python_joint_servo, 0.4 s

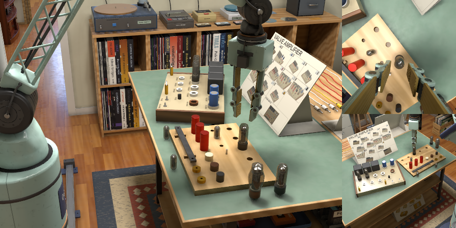R joints 4 29 104 0 47 -48, 754 -47 162, 0 1 -100, 69 -72 -1, 43. Torso joints 32. Camera 233 -1270 809, 19 87 -45, 98 -22 0
arm.servo_j([0.068, 0.502, 1.820, 0.008, 0.822, -0.837])
arm.gripper.move(0.043)
torso.move(0.032)

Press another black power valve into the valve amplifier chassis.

arm.servo_j([0.064, 0.506, 1.825, -0.002, 0.813, -0.827])
